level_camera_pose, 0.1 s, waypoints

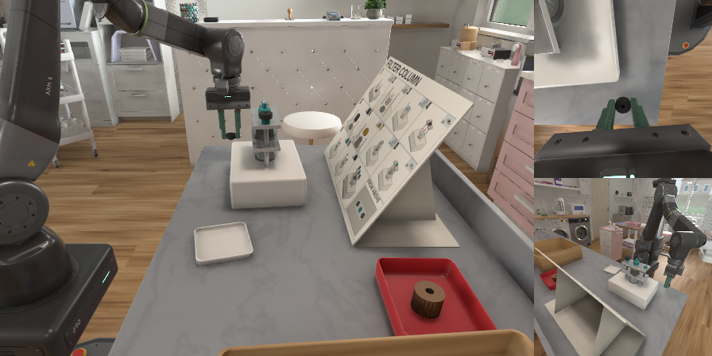R -102 336 896, 0 100 0, -100 0 -7, 27. Base. Camera 413, -1 47 88, 100 2 0
R475584474500600500400500493027 B500500500

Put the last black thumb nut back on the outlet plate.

R475570474500600500400500495000
